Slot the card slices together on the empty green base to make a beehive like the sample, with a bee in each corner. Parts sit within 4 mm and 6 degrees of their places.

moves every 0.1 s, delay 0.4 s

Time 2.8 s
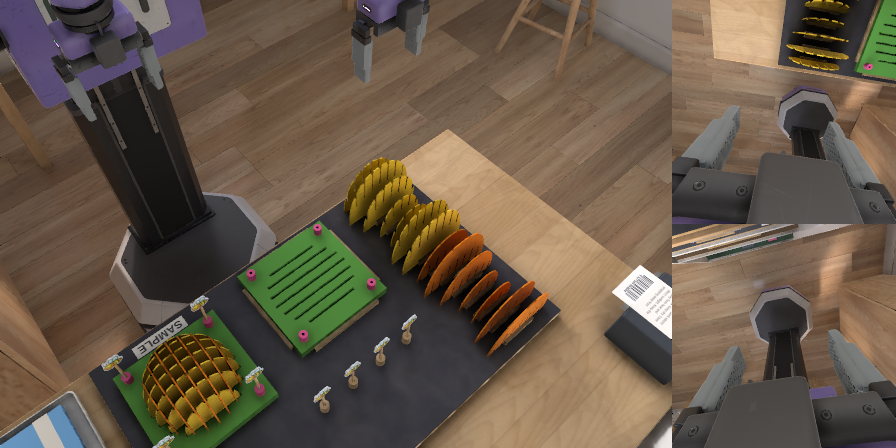C555 R419638404500600500421500438094e339582380 L516644430500600500421500438094e494585511

hold
B504500499
B515500497
B531500493
B545500489
B555499487
B560499486
B561499486
B557499488
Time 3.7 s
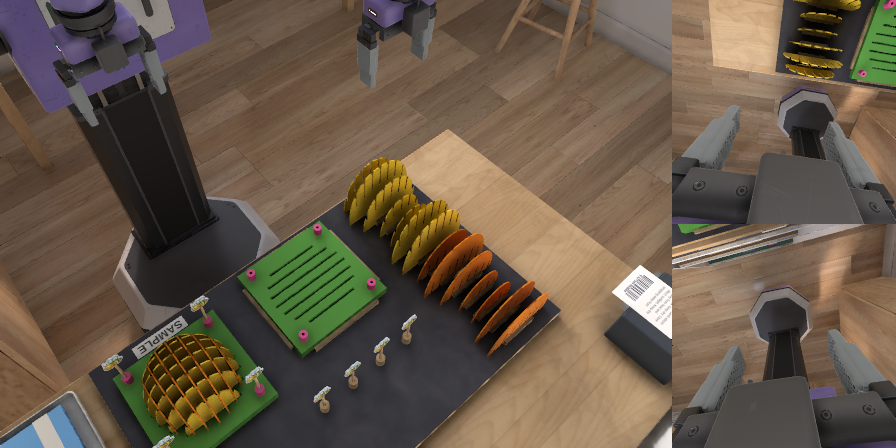C555 R423638397500600499420500439094e344582372 L520643421500600499421500439094e501585501

B549499489
B536500493
B521500496
hold
hold
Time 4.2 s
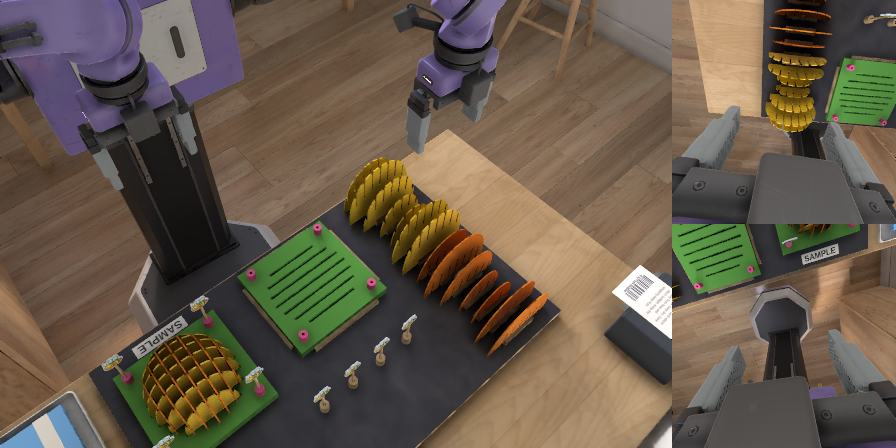C555 R438639369500600500417500444094e356582350 L536644388500600500418500443094e520585471

hold
hold
hold
hold
hold
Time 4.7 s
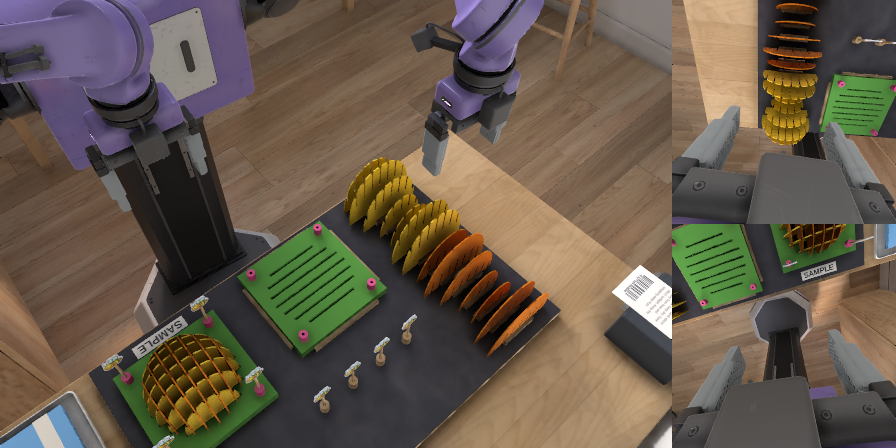C555 R440638365500600500417500444094e358582346 L538644384500600500417500444094e523585466

hold
R495499499 L498504502500502500460
R491500495 L498510502500505500460
R484501490 L497518502500510500460
R477501487 L495523504500515500460
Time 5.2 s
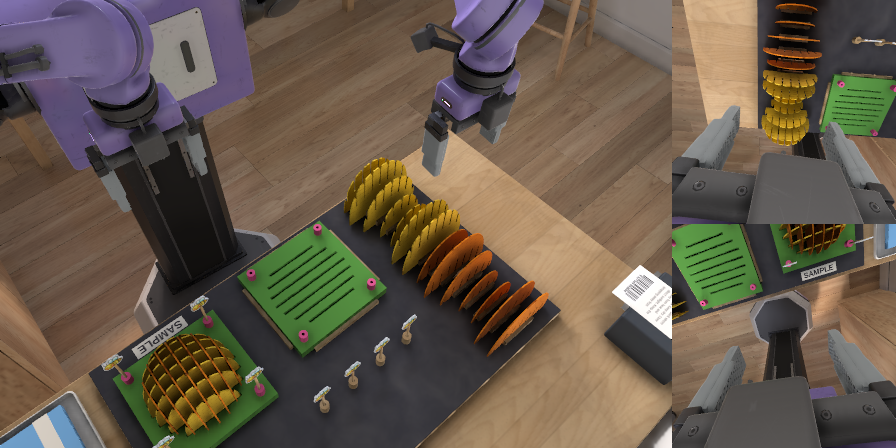C555 R440638365500600500417500444094e358582346 L538644384500600500417500444094e523585466

R469500484 L492525506500519500475
R464499482 L491525507500522500500
R463499480 L491524507500522500500e511516508
R463500480 L491523506500522500500e511517507
R466500481 L492522506500522500500
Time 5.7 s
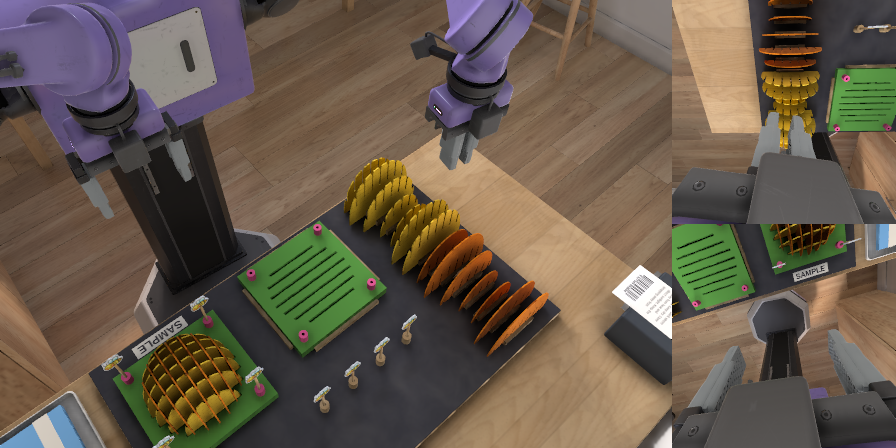C555 R434639362500600500417500444094e353584346 L537651385500600500411500455012e524587467

R470500484 L492520506500522500500
R476500488 L492518507500522500500
R483500491 L492516507500522500500
R491500495 L492514507500522500500
L492513507500522500500
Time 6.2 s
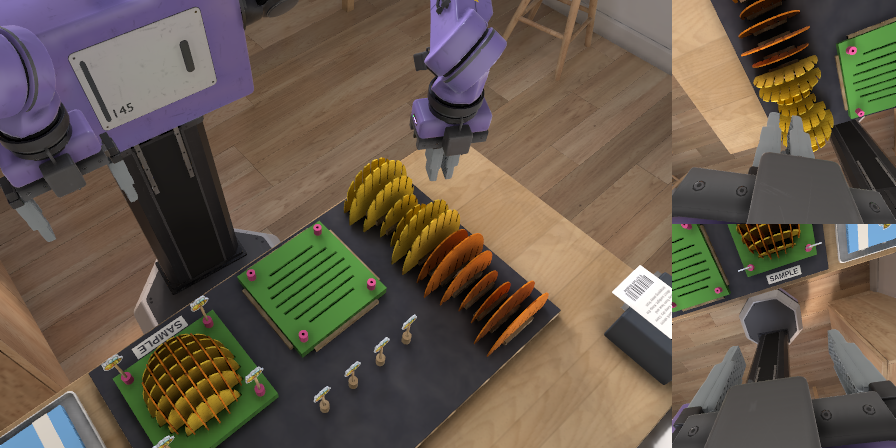C555 R418638353501600500417501444094e336591347 L533661387500600500401500487012e529593470

L492511507500522500500
L492509507500522500500e506512507
L492507507500522500500
L492507507500522500500
L492509507500522500500
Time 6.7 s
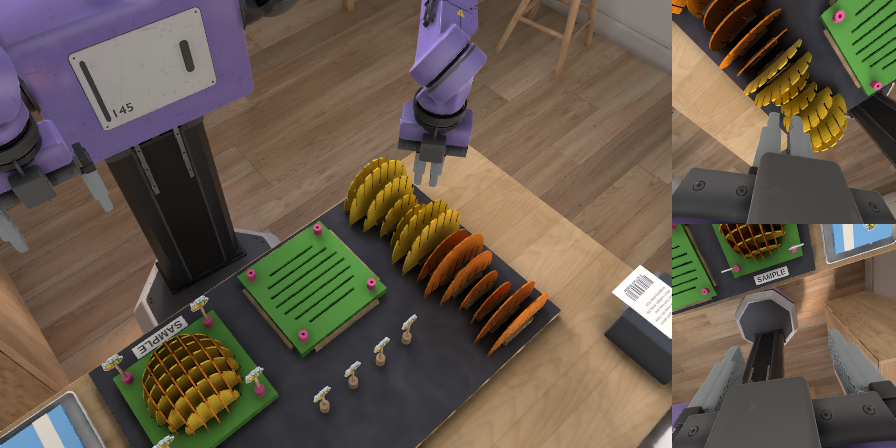C555 R413638350500600500417500444094e329595348 L529668391500600500403500524012e532599474

L492512507500522500500
L492516507500522500500
L493519507500521500500
L493521506500519500500
L495521505500515500500
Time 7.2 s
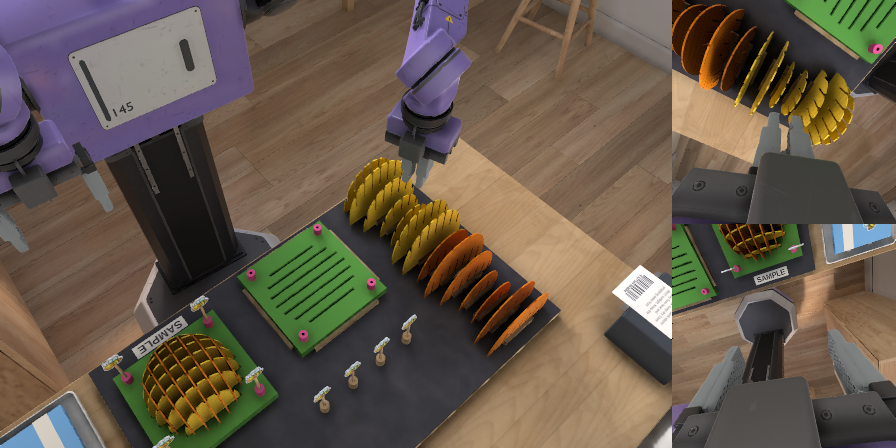C555 R413638350500600500417500444094e330594348 L526672394500600500417501555012e534603476

L496520503500510500500
L498516502500505500500e503509500
L499510501500502500500
hold
hold
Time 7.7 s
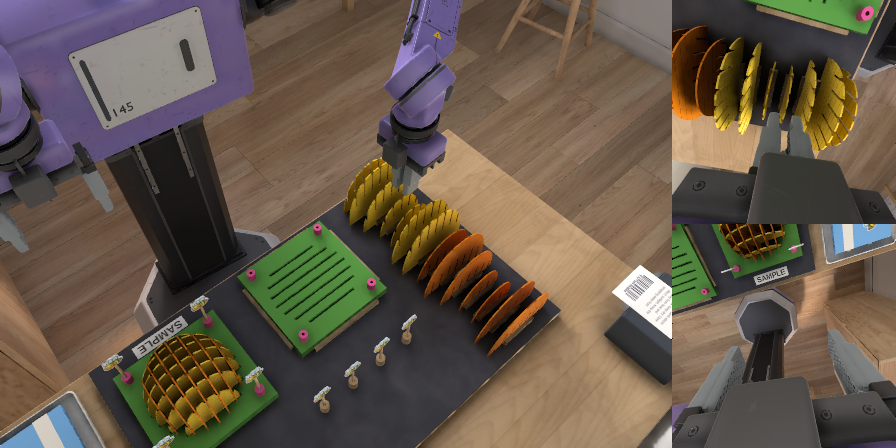C555 R413638350500600500417500444094e330594348 L523681396500600500434501575012e535608477

hold
L500507500
L501515500
L501520500
L501519500
L500514499
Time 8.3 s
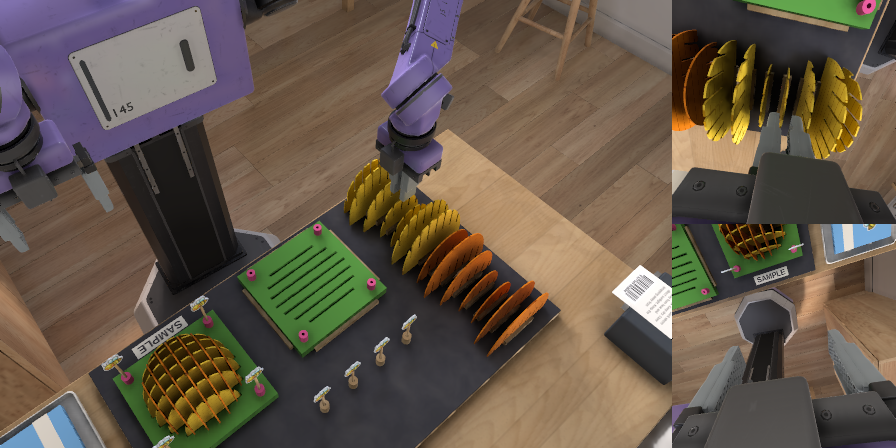C555 R413638350500600500417500444094e330594348 L523683396500600500436501577012e536610477

L500508500
L500504500
hold
hold
L500499500500500501488
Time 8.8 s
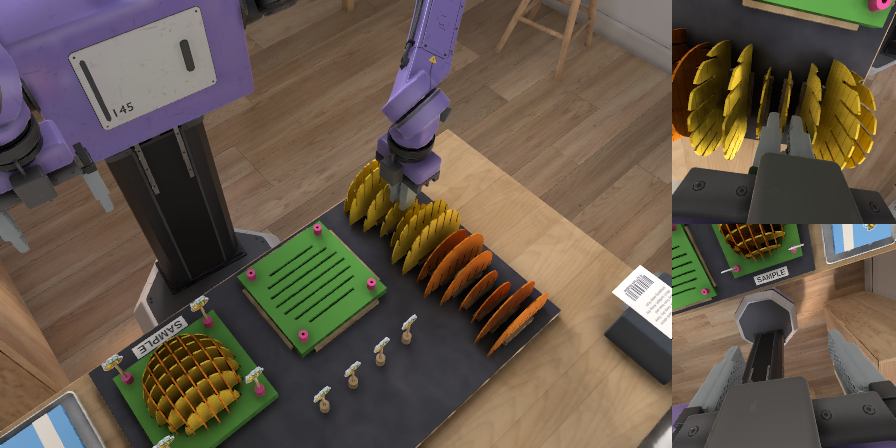C555 R413638350500600500417500444094e330594348 L523691396500600500436500577012e537611475

hold
hold
hold
L500499500
L500494500
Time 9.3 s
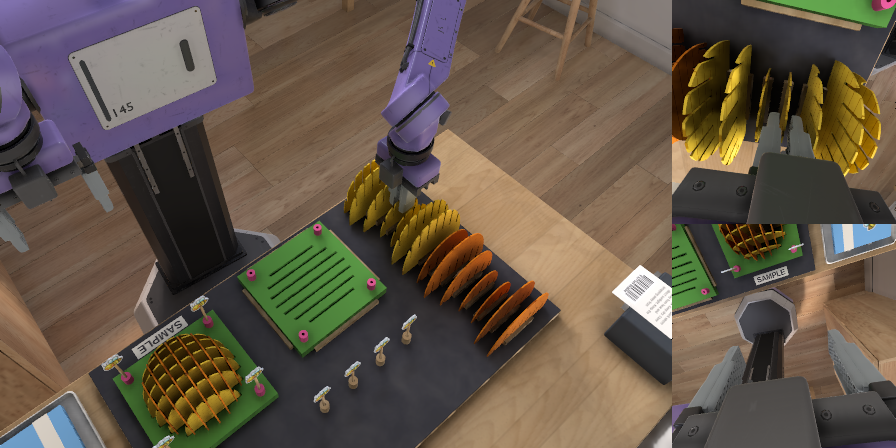C555 R413638350500600500417500444094e330594348 L523691396500600500436500577001e537611476

L500487500
L499478500
L497471498
L488469490e496486492
L477471482501500499500e495481479
L464476475
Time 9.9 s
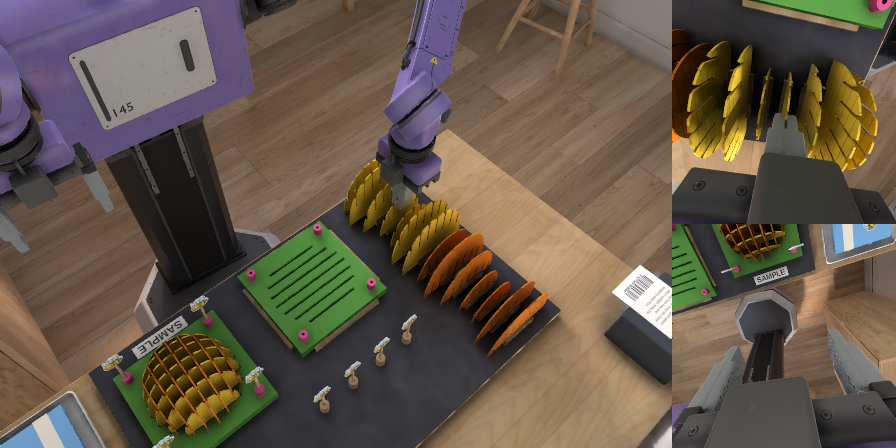C555 R413638350500600500417500444094e330594348 L523688396500600500436500577001e536610476

L454482472501500499500
L447488473501500498500
L444493476502500498500e481475453
L443498480502500498500e479479452
L443504481502500498500e477484452
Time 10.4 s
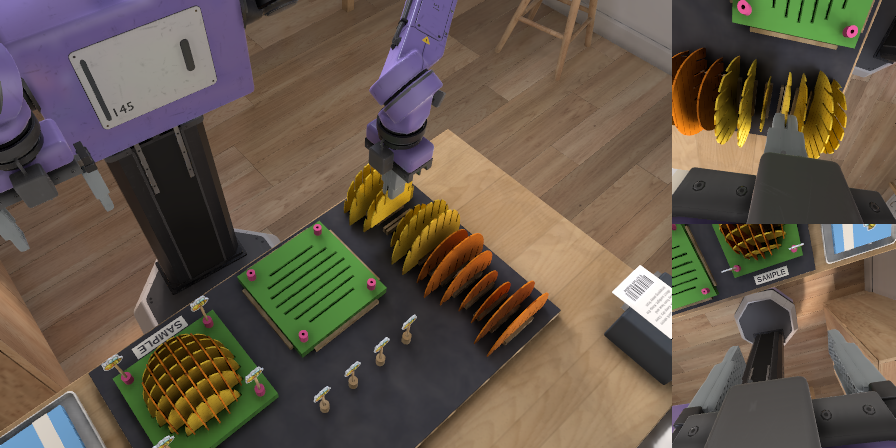C555 R413638350500600500417500444094e330594348 L515676390501600500436500577001e533601467

L445511482e475488452
L448516483501500499500e475494454
L458519485e480500461
L470520487500500500500e485505468
L484519492
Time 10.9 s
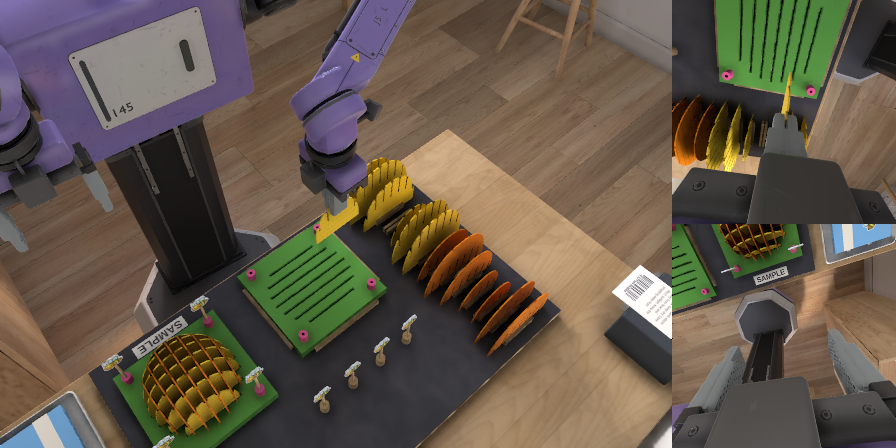C555 R413638350500600500417500444094e330594348 L490675380504600503436500577001e524592446

L493515496
L499509499
L500504500
hold
hold
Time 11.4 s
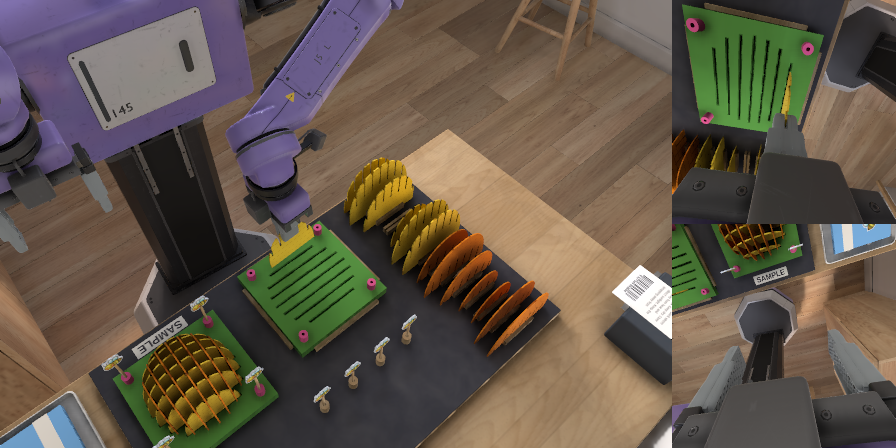C555 R413638350500600500417500444094e330594348 L476682374506600505436500577001e518592434

hold
L500503500
L500505500
L500508500
L500508500
L500507499
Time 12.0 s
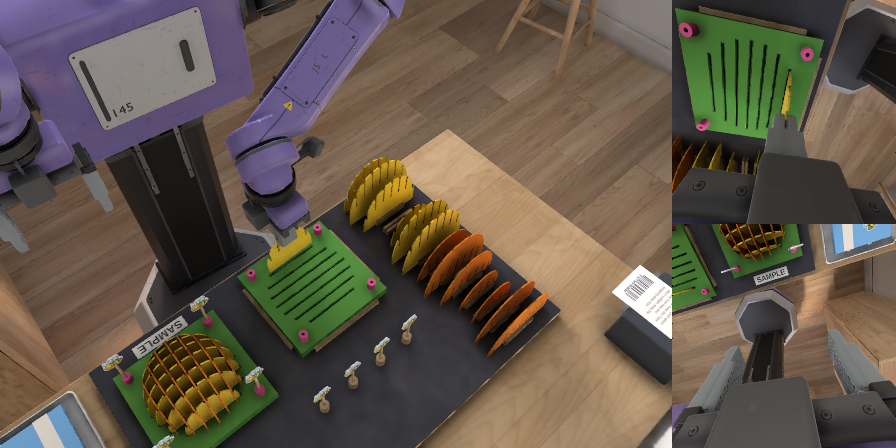C555 R413638350500600500417500444094e330594348 L475684374505600504436500577001e518593433

L500504499499500501500
L500504500498500502500
L501504501497500503500
L502506502497500504500
L502506502
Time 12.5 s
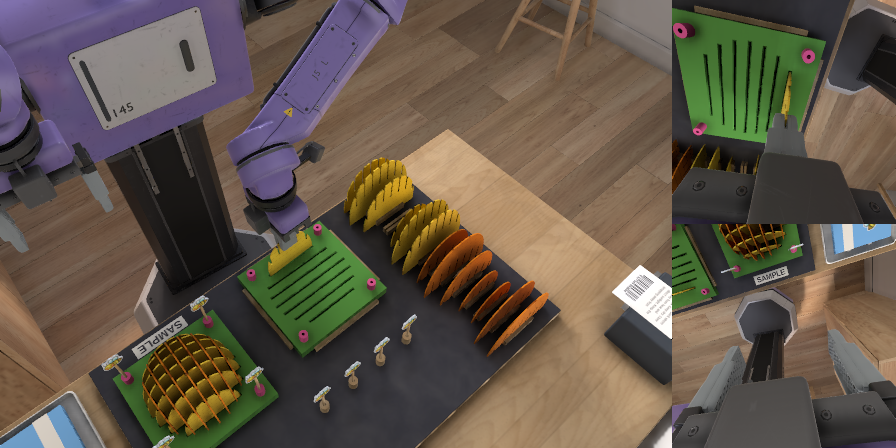C555 R413638350500600500417500444094e330594348 L475687374505600504436500577001e518595431

L501505502499500502500
hold
L500501500
hold
hold
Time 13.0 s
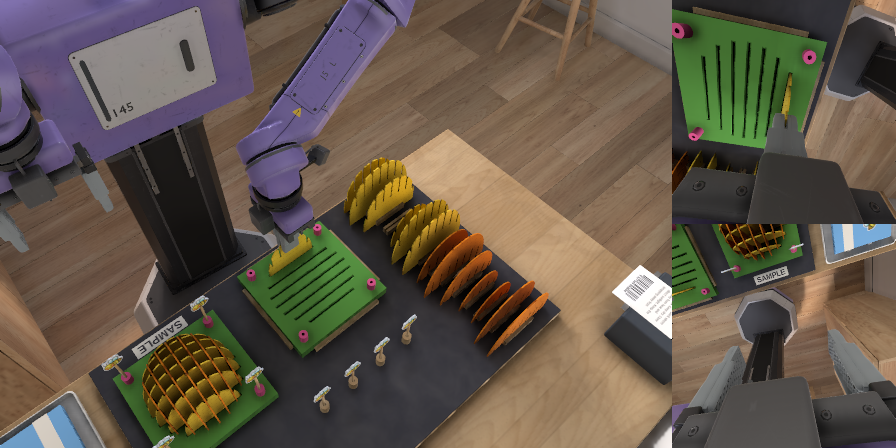C555 R413638350500600500417500444094e330594348 L476690374501600501436500577001e521597434

L500500500500500500510
L500500500500500500507
hold
hold
L500497500
L501491501
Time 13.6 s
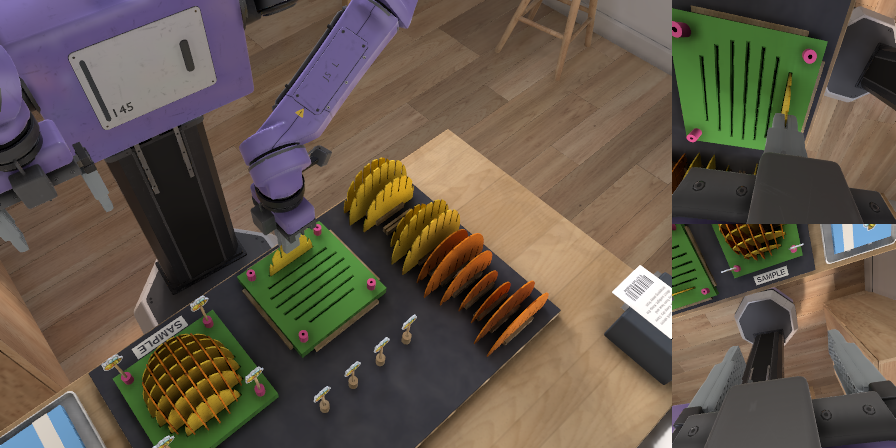C555 R413638350500600500417500444094e330594348 L476690375500600500436500577011e521597434

L506483505e506496514
L515477513
L529474519
L543476523
L552481522500500500506e521506550
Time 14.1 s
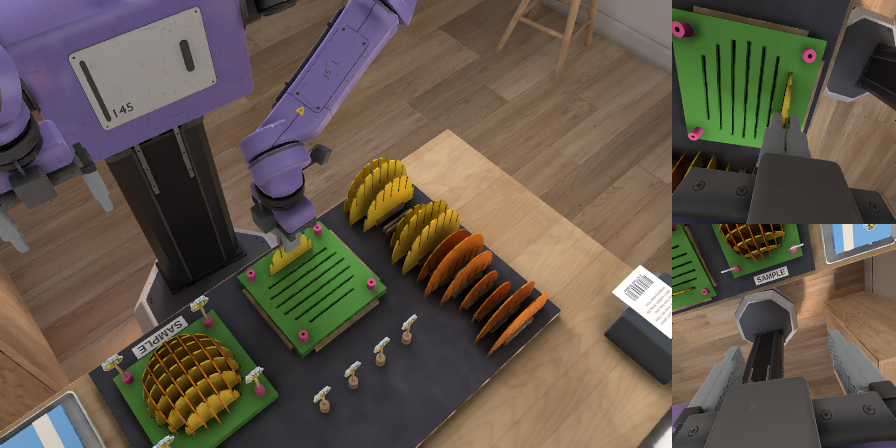C555 R413638350500600500417500444094e330594348 L476688375500600500436500577006e521596434

L558488519e521513548
L561494516e519518543
L563499513
L562502512
L560505511
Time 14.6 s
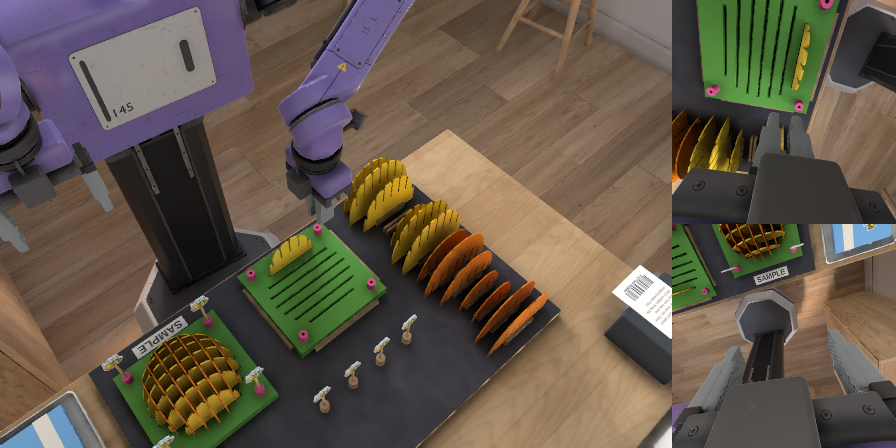C555 R413638350500600500417500444094e330595348 L494678384500600499436500577012e529596455

L552507511
L542509510
L528511508
L515511505e503510505
L505509502e502507501
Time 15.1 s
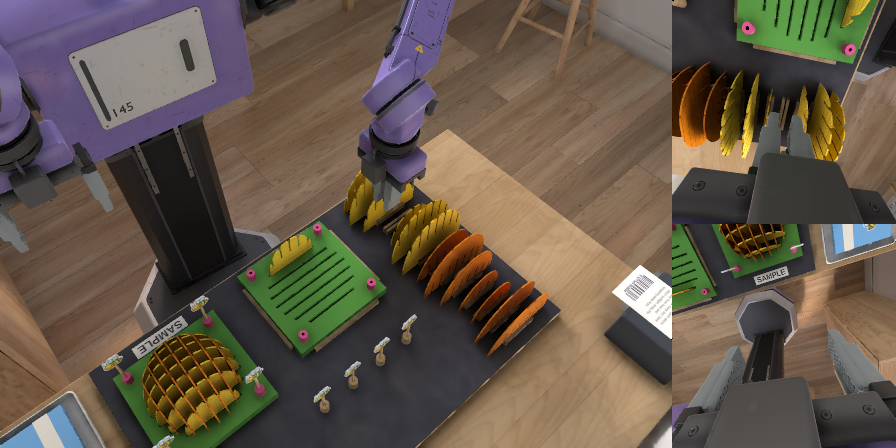C555 R413638350500600500417500444094e329594348 L518678388500600500436500577012e534603467

L501505500500500500500
hold
L500500500
hold
hold
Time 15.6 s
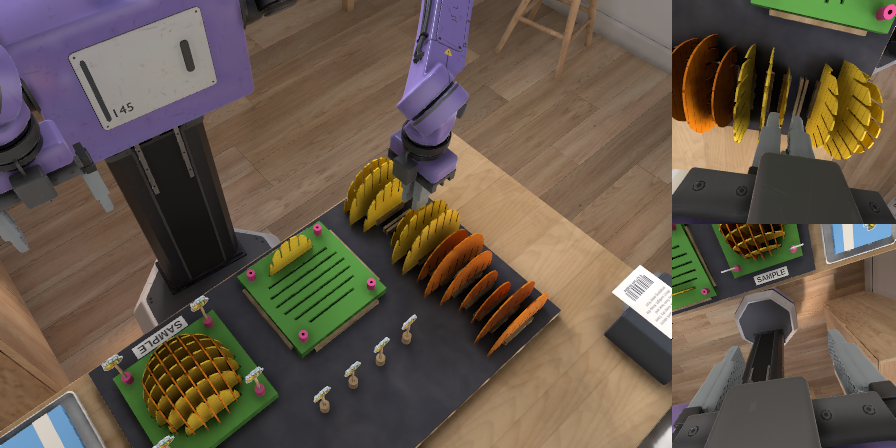C555 R413638350500600500417500444094e330595348 L527683391500600500436500577012e536608472

L500508501
L500516501
L500522501
L501521500
L501515500
L500509500
hold
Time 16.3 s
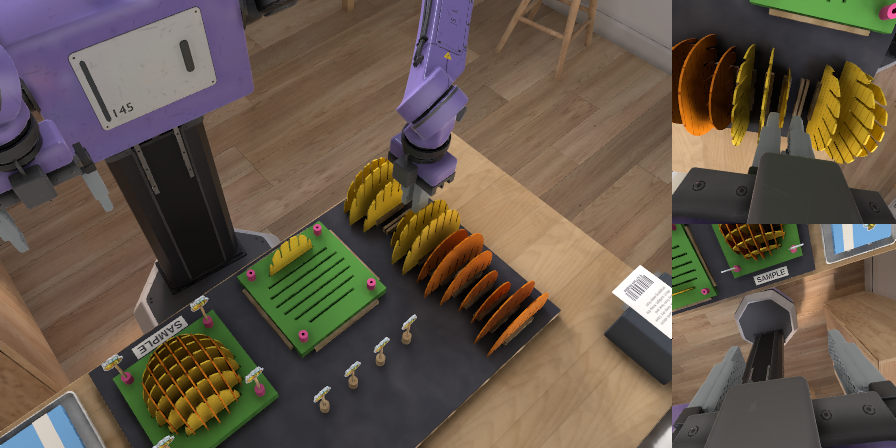C555 R413638350500600500417500444094e330595348 L527686391500600500436500577012e536609471

hold
hold
L500500500500500500487
hold
hold
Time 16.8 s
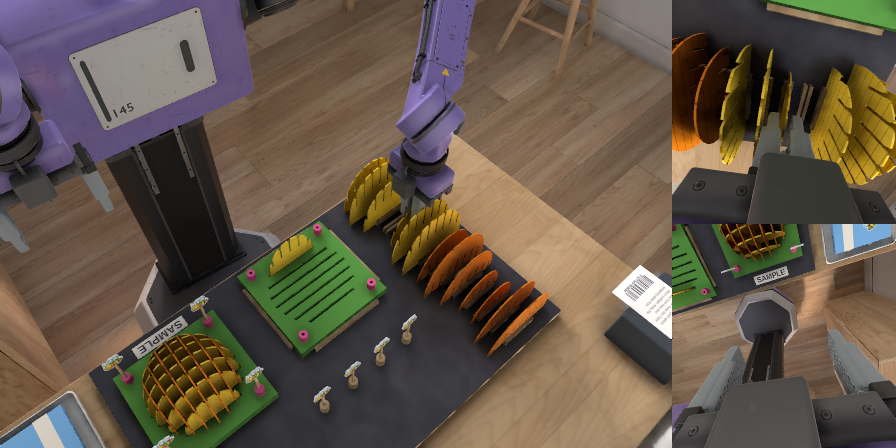C555 R413638350500600500417500444094e330594348 L527691391500600500436500577012e537610470

hold
L500499500
L500493500
L500485500
L499473499e498494505
L497464496
L489460487
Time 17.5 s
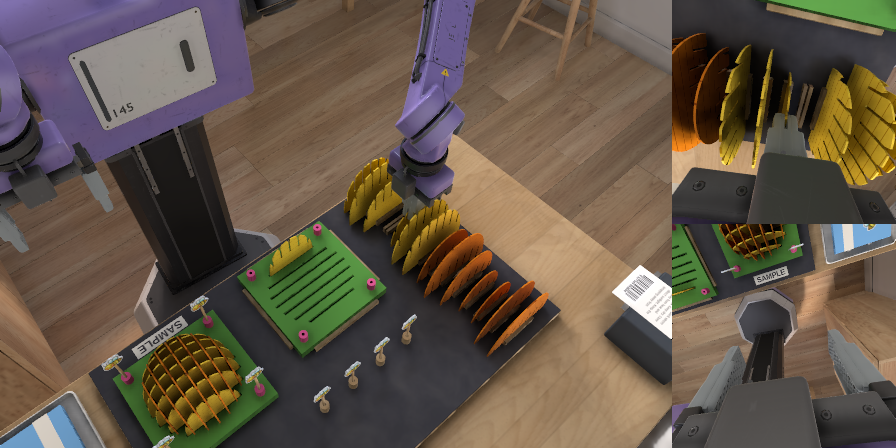C555 R413638350500600500417500444094e330595348 L527691391500600500436500577001e537610470

L479463477
L467474466501500499500
R499500499 L461487460e486479451
L457497456502500498500e483484445
L457502456502500498500e480489443
